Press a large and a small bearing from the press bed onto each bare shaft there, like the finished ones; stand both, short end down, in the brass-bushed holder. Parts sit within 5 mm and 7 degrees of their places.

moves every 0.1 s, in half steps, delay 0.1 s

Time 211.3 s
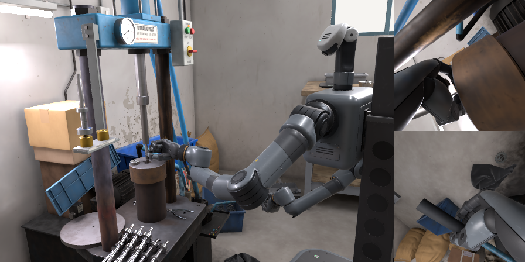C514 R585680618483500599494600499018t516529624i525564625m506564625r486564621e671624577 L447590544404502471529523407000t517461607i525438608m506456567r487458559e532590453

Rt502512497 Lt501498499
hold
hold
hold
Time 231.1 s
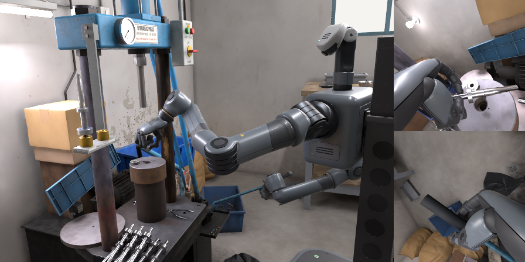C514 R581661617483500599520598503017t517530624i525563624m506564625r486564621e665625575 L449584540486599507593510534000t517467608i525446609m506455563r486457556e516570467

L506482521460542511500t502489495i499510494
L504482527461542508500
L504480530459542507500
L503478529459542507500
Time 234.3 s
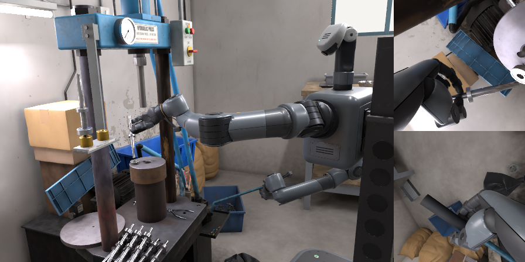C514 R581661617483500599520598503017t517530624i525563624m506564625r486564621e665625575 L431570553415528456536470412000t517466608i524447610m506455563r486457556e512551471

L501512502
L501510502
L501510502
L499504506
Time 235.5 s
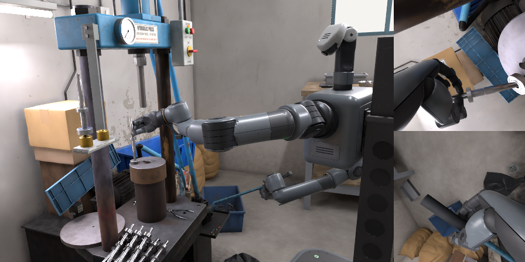C514 R581661617483500599520598503017t517530624i525563624m506564625r486564621e665625576 L432571549413533463538497408000t517466608i524447610m506455563r486457556e515552462

L509494480523502507500
L506496488514500504500
hold
L500500500
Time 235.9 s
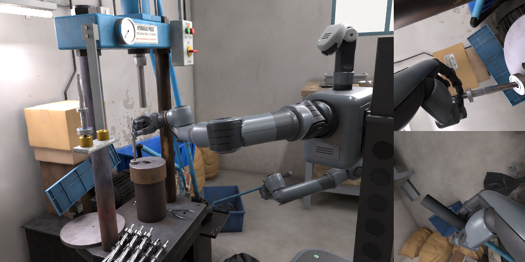C514 R581661617483500599520598503017t517530624i525563624m506564625r486564621e665625576 L433570547411533468537509408000t517466608i524447610m506455563r486457556e518552457

hold
hold
hold
L502498496506500501500
L505498491510500502500
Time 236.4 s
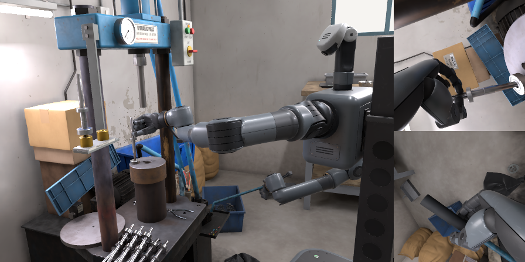C514 R581661617483500599520598503017t517530624i525563624m506564625r486564621e665625575 L433570547411533468537509408000t517466608i524447610m506455563r486457556e518552456

L506498485514500504500
L506498485517500502500
L507500489512498490500
L506500495508498481500e503480495
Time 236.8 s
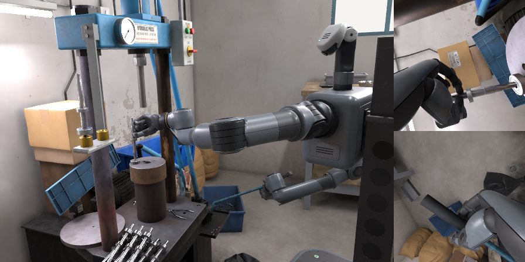C514 R581661617483500599520598503017t517530624i525563624m506564625r486564621e665625575 L435570544411536471537519409000t517466608i524447610m506455563r486457556e520550453

L513498500505498481500e502480496
L517498502503498488500e502486499
L520498502
L522498502500500497500
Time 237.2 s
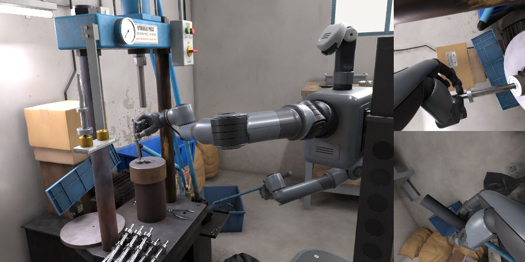C514 R581661617483500599520598503017t517530624i525563624m506564625r486564621e665625575 L437571544416546471540518410000t517466608i524447610m506455563r486457556e520548452

L522500502
L517500502
L508498501
L503498500
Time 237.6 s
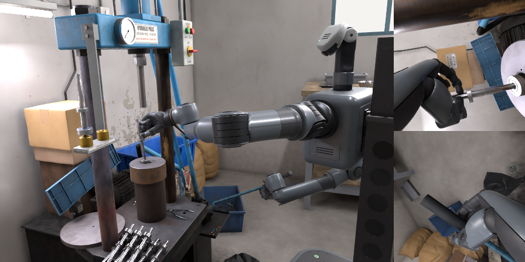C514 R581661617483500599520598503017t517530624i525563624m506564625r486564621e665625575 L441571545417547472541518410000t517466608i524447610m506455563r486457556e521546452

hold
hold
L501500502
L502500503
L504502502
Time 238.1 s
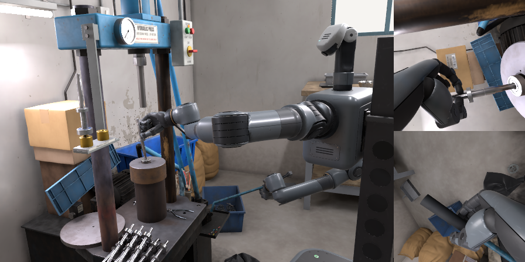C514 R581661617483500599520598503017t517530624i525563624m506564625r486564621e665625575 L442571545417547472541518410000t517466608i524447610m506455563r486457556e521547452

L504506502
L504508502
L503510500
L503510500
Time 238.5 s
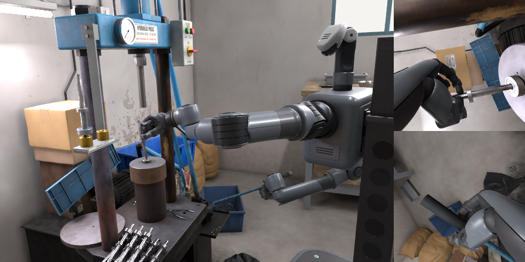C514 R581661617483500599520598503017t517530624i525563624m506564625r486564621e665625575 L442572545417547472541518410000t517466608i524447610m506455563r486457556e520547452

L503510500
L503510500
L502510499
hold
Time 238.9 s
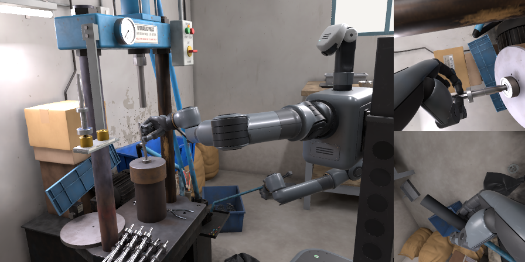C514 R581661617483500599520598503017t517530624i525563624m506564625r486564621e665625575 L443575545417547471541518410000t517466608i524447610m506455563r486457556e520548452

L501500502
L501498502
hold
hold
L503500500
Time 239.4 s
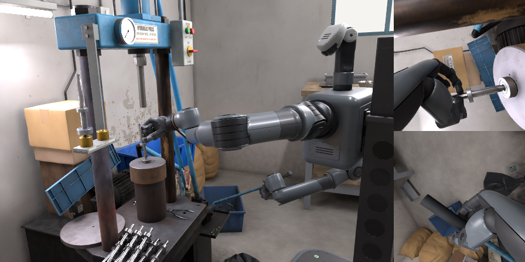C514 R581661617483500599520598503017t517530624i525563624m506564625r486564621e665625575 L443575545417547472541518410000t517466608i524447610m506455563r486457556e520549452

L503502500
L504502499
L504502499
L503502500
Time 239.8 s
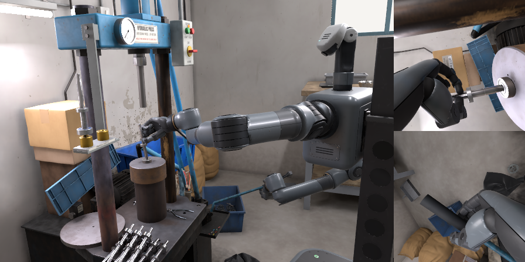C514 R581661617483500599520598503017t517530624i525563624m506564625r486564621e665625575 L443576545417547472541518410000t517466608i524447610m506455563r486457556e521549452

L503504500
L506504498504498505500
L509502495507498509500
L509500493509500511500
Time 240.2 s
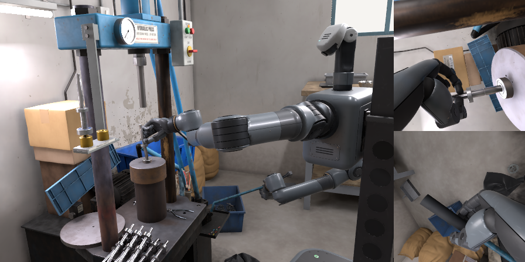C514 R581661617483500599520598503017t517530624i525563624m506564625r486564621e665625575 L444576545415545472541522411000t517466608i524447610m506455563r486457556e521549451

L509502493509500511500
L506502498
L500502503494500499500
L495500509486500496500
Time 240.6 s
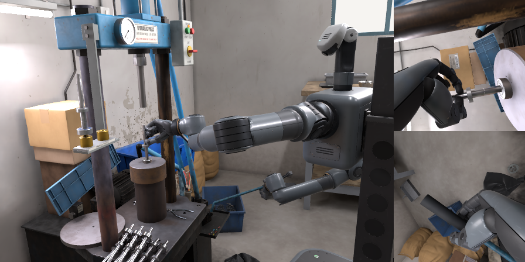C514 R581661617483500599520598503017t517530624i525563624m506564625r486564621e665625575 L445576544413541474539527412000t517466608i524447610m506455563r486457556e522550450

L496500514481502495500
L500502516480502498500i499511493
L503502513483502504500
L505502506489502506500
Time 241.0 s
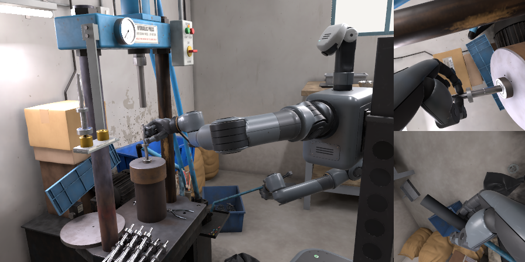C514 R581661617483500599520598503017t517530624i525563624m506564625r486564621e665625575 L445577547413538469539513409000t517466608i524447610m506455563r486457556e519552454

L504500499499500506500
L503500495507500505500
L503500495511500504500
L504500492511500504500
